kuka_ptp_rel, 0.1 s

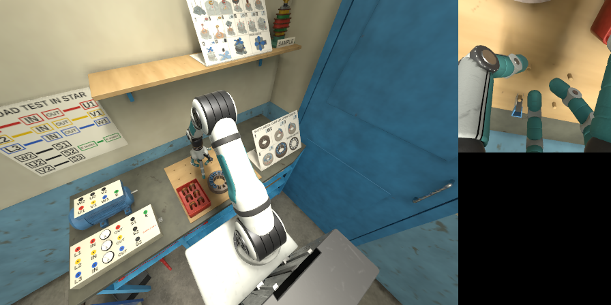R joints 4 40 101 -1 38 -56, 603 -45 109, 0 -1 -100, 61 79 -1, 36, tips 0 -26 146, 112 -36 130, 15 21 146, -15 21 147, -113 -36 129. Torso joints 791. Base. Camera 8 143 886, 55 -37 -75, -56 -83 0

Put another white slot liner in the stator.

PTP_REL {A1 -0.14, A2 2.78, A3 -5.36, A4 0.23, A5 2.76, A6 9.13}
GRIP(35.7)
